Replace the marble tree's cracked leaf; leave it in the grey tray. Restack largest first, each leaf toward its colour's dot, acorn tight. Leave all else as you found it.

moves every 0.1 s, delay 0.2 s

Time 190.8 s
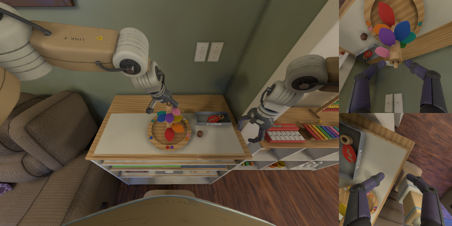C549 R588614319500600500536500407050t500466646i500533647e620520283 L497589343524587544412499548043t500530645i500470646e428512301 E500549

L492493485t500514500
hold
hold
hold
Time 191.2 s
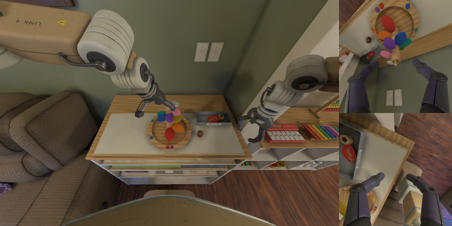C549 R588614320500600500536500407050t500466646i500533647e620520283 L492584336524586544412499548083t500550646i500451647e425509300 E500549

hold
B499500508
B498500524
B496500540
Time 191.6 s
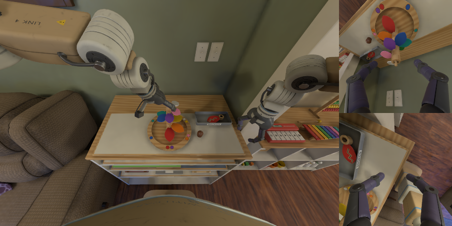C549 R588614319500600500536500407050t500466646i500533647e619520284 L492584336523587544412499548084t500551646i500450646e424509299 E500549

B495501553
B494501564
B494501569
B494500568
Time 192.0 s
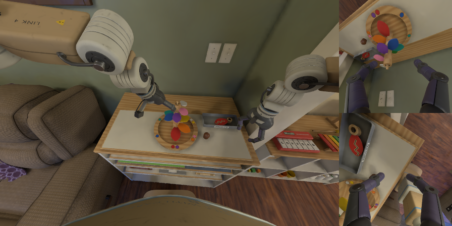C549 R588614319500600500536500407050t500466646i500533647e618520286 L492584335523587544412499548084t500551646i500450646e422509297 E500549

B494500564
B494501556
B496501541
B498500525
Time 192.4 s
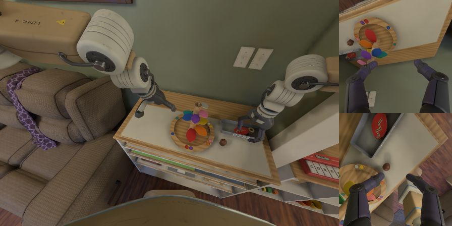C549 R588614319500600500536500407050t500466646i500533647e619520285 L492584336524587544412499548085t500551646i500450646e424509298 E500549

hold
hold
hold
hold
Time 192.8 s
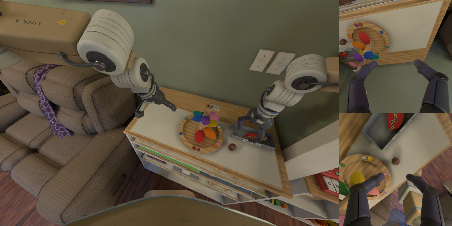C549 R588614320500600500536500407050t500466646i500533647e620520283 L492584336524587544412499548085t500551646i500450646e425509300 E500549

R498498498
hold
hold
R499508499500501500500
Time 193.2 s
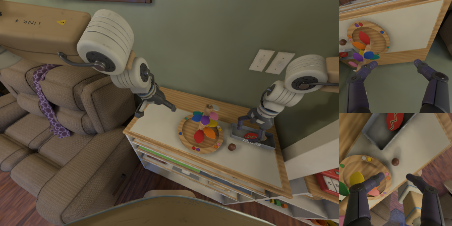C549 R588614319500600500536500407050t500466646i500533647e620520283 L492584336523587544412499548085t500551646i500450646e425509300 E500549

R499520499500503500500
R499534499500504500500
R499543500501505500500
R499541499501504500500e496532508
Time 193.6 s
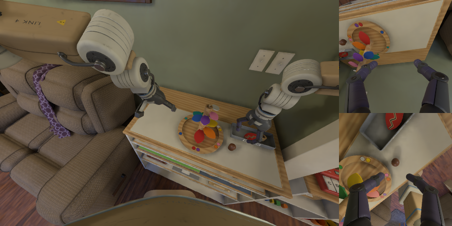C549 R588620320500600499534500406050t500466646i500533647e619525285 L492584336523587544412499548085t500551646i500450646e425509300 E500549

R499530499501503500500
R499516498
R499505499
hold
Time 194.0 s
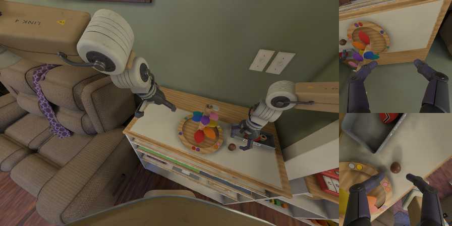C549 R588636320500600500529500404050t500466646i500533647e618535287 L492584335523587544412499548085t500551646i500450646e425509299 E500549

hold
hold
hold
R499506498
R498514498
